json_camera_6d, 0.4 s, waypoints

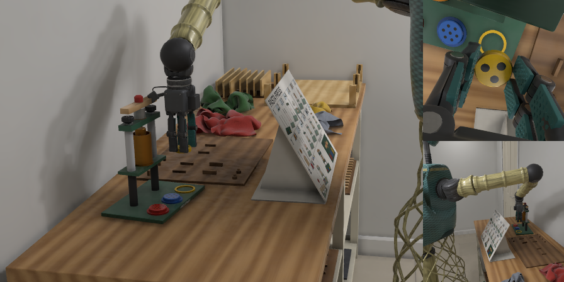R -75 4 1817, 5 96 29, 38 -28 88, 41. Base. Camera 643, -4 -96 -27
{"arm": {"position": [-0.075, 0.004, 1.817], "rotation": [-0.925, -0.067, 0.374, 0.377, -0.281, 0.882], "gripper": 0.041}, "base": [0.000, 0.000, 0.000]}

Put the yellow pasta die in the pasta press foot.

{"arm": {"position": [-0.073, 0.078, 1.842], "rotation": [-0.925, -0.065, 0.374, 0.377, -0.272, 0.886], "gripper": 0.031}, "base": [0.000, 0.000, 0.000]}
